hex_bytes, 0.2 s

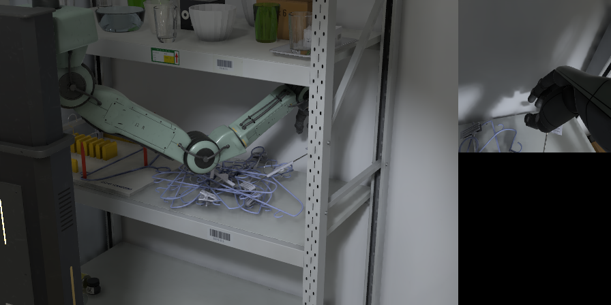R 236 708 2142, -25 84 48, 87 -2 49, 24, tips 20 35 149, 31 78 150, 8 78 150, -14 48 80. Base. Camera 901, 0 35 94, 100 1 0

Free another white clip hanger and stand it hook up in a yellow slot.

8D07BB84974163D61DD637FA82A7F48007E77FA8007DA7FA800800800800800800
